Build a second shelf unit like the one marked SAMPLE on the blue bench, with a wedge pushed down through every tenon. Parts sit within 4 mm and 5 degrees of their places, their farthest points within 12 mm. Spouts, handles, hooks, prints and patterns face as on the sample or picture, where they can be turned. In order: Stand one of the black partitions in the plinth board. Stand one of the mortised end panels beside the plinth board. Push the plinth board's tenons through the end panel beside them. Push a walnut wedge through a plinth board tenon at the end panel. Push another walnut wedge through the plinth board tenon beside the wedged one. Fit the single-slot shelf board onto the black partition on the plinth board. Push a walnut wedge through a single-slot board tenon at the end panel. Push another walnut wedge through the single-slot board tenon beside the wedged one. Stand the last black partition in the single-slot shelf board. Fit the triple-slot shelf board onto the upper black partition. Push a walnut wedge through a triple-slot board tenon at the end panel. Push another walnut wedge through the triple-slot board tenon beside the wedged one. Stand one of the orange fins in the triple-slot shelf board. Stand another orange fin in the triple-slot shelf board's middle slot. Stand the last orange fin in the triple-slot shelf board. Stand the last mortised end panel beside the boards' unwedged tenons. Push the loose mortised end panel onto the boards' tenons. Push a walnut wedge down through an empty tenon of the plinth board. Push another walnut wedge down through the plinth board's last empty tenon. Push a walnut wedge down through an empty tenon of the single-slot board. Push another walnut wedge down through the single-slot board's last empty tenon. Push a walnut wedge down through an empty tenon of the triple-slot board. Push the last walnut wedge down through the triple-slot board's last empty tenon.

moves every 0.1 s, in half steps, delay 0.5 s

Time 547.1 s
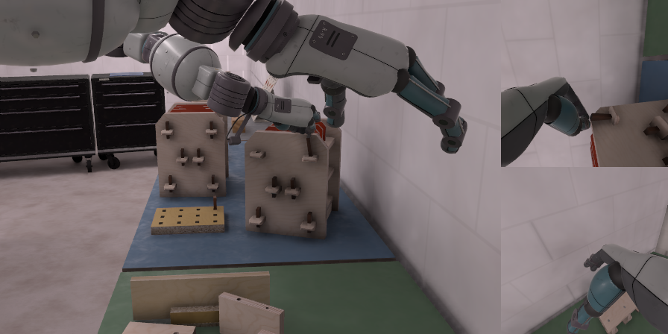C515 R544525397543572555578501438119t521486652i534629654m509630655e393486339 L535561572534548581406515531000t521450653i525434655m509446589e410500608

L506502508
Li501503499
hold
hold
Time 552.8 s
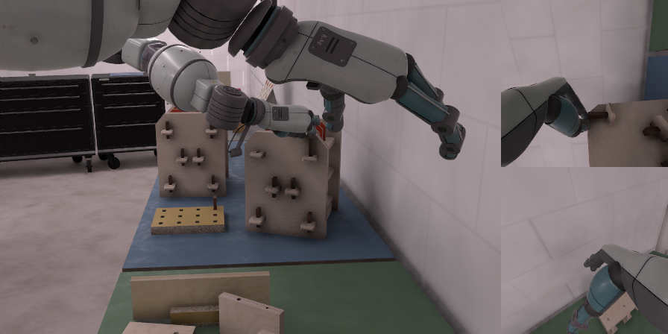C515 R543527397543572555578501438119t521486652i534629654m509630655e394486339 L536564576538543582408522531000t522452653i524429656m509445593e408504610

hold
L500536508i503517494
L499542510
L501546510i503518494
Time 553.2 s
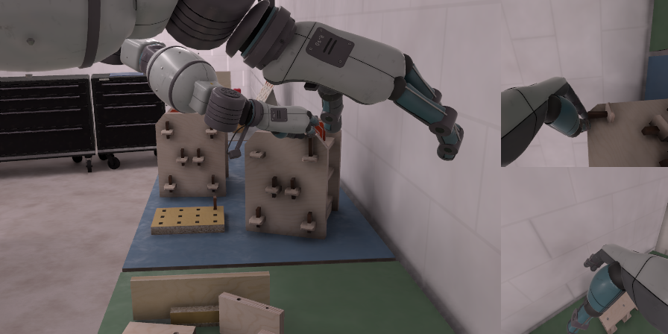C515 R543527397543572555578501438119t521486652i534629654m509630655e394486340 L535565576538543582408523531000t522452653i524427656m509445593e408505610

L501550510
Lt502502501i503518494
L503546510
L503538510t501503501
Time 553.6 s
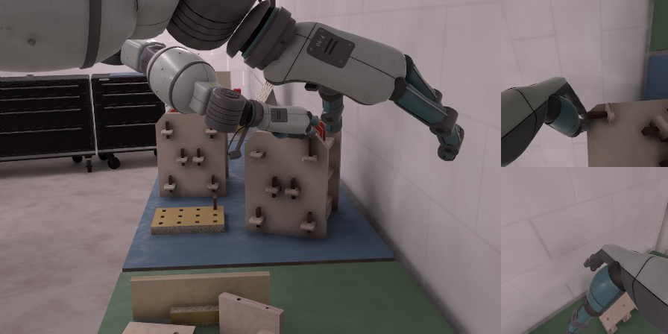C515 R543527397543572555578501438119t521486652i534629654m509630655e394486340 L535565576539542582408523531000t521452653i524428656m509445593e408505610

hold
Lt501503500i503517493
L503538510
L506540508
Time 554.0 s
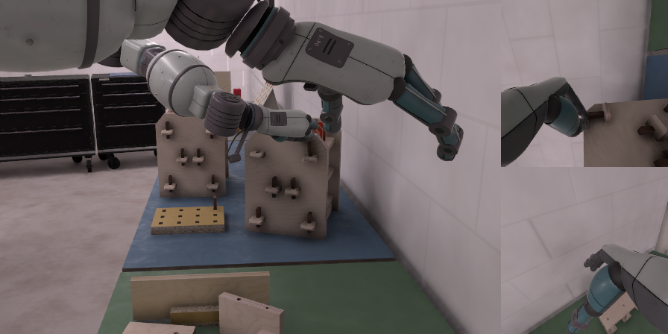C515 R543527397543572555578502438119t521486652i534629654m509630655e394486339 L535567576538542582408523531000t521451653i524430656m509445593e408507609

L506542508t500503501
L506546508i503517494
L506550508i503516494
L506554508
L506550508
